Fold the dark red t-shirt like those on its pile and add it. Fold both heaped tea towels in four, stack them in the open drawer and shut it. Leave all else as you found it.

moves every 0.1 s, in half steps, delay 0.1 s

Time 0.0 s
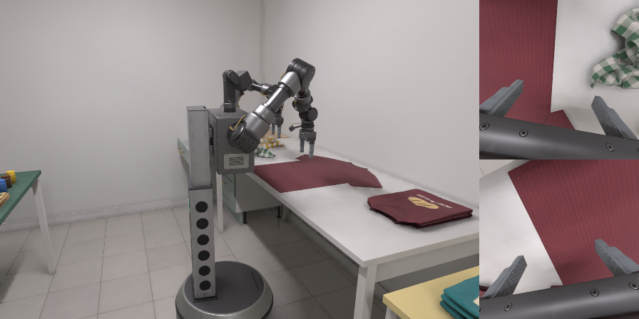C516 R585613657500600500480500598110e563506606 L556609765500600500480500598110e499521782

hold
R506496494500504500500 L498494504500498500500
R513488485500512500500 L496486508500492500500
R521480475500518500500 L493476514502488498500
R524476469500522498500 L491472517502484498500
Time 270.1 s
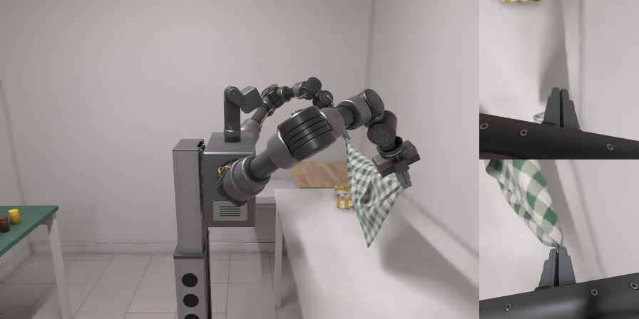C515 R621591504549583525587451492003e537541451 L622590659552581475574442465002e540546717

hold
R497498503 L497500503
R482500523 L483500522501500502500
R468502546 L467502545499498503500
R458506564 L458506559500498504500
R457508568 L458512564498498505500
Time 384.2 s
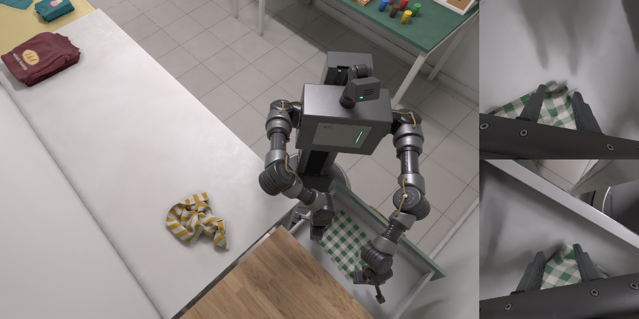C561 R567866351502600497512502599045e519758372 L612866298501600500400501501042e642776352

R506410508499508497500 L516410510495482496500
R506402506498510499500 L520404509495478496500
R506396508499514497500 L523400508495476496500
R504394512499516497500e486428542 L524398510494474498500
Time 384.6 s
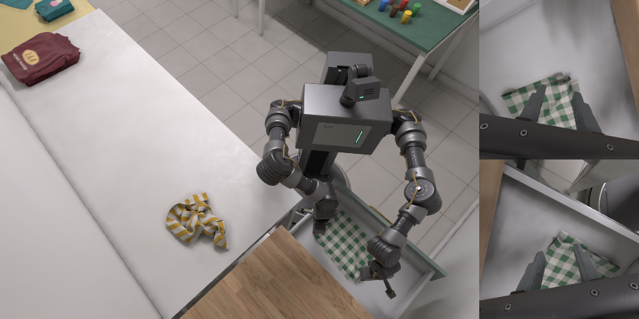C561 R568850352503600496517503598045e517748376 L615851300503600496400503491042e646767353

R504394518497518497500 L523398512494472500500e528424522
R501400522496520499500 L525406515493470502500e530424525
R501404523496520499500 L525412513493470502500e527432526
R501416523496520499500 L523424512495472503500e525440527
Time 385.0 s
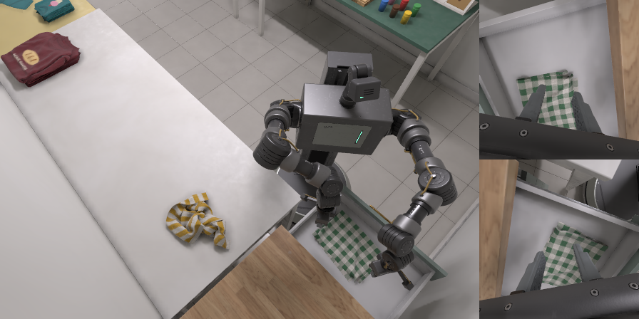C561 R569827356504600493531505595045e513731387 L620829302505600492405502469042e654749359

R499430521496518499500 L520436511495476503500e520450523
R499458515 L513462506497484501500e512470515
hold
R498500499500500500500 L501500498
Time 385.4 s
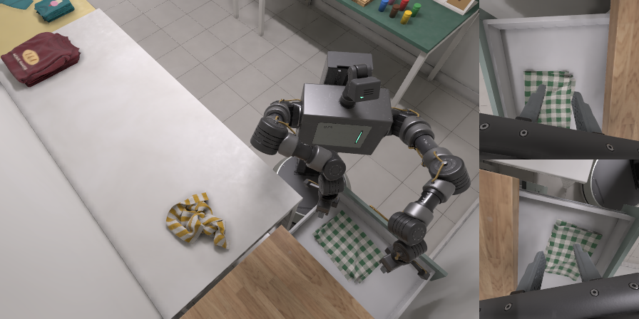C561 R569815359504599490540507591045e512725392 L624818304504599490410499456042e657742362

hold
hold
R501496503 L499496502
R502486501e502490501 L499486502e500488500
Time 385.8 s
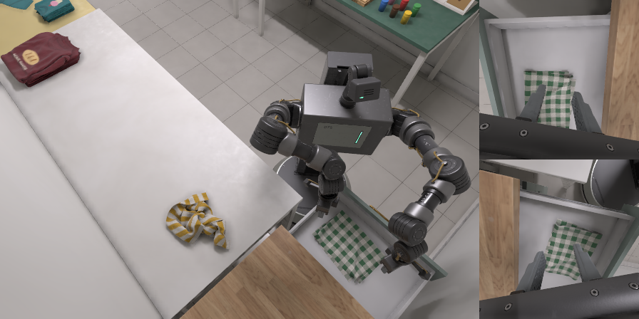C561 R569815359504599490540507591045e512725392 L624818304505599490410500456042e656742362

R500474500e501476498 L500474500e500474500
R500460500e501460498 L500460500e500458500
R499450502e500452500 L500450500e500452500
R500438500e501446504 L499438502e497446503
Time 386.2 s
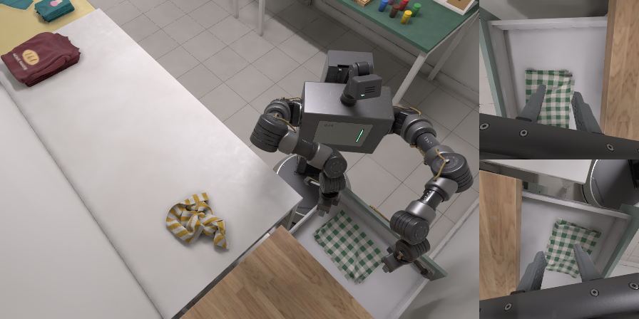C561 R569809359504599490540507591045e512719392 L624812304505599490410500456042e656735362

R500444500e501448504 L499442502e497448503
R500452500e501452503 L500450500e499452502
R500456500e501456498 L500458500e501456498
R500452500e500454500 L500454500e500454500
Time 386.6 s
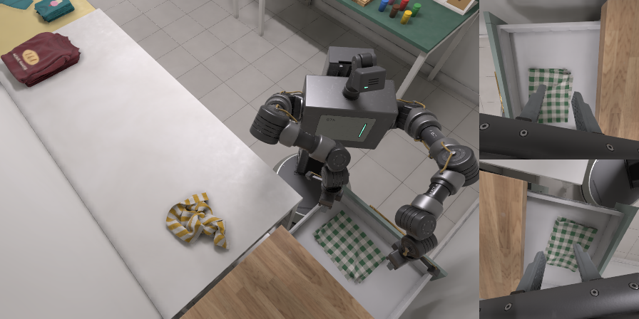C561 R569799359504599490540507591045e512709393 L624801304505599490410499456042e656725362

R500452500e500454500 L500454500e500454500
R500454500e502454501 L499454502e500454500
R500454500e503456499 L499454502e500456500
R500456500e502456501 L500456500e502456501
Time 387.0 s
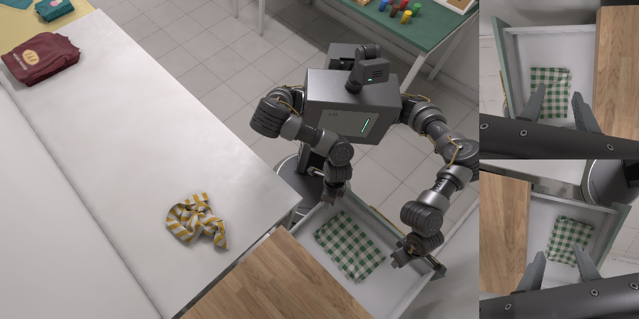C561 R569789359504599490540507591045e512699393 L624792304505599490410500456042e656716362

R500458500e501458498 L501458498e503458499
R500458500e501456498 L500458500e503456499
R502462501e501458496 L500460500e503456499
R499470502e502464494 L500470500e505464497
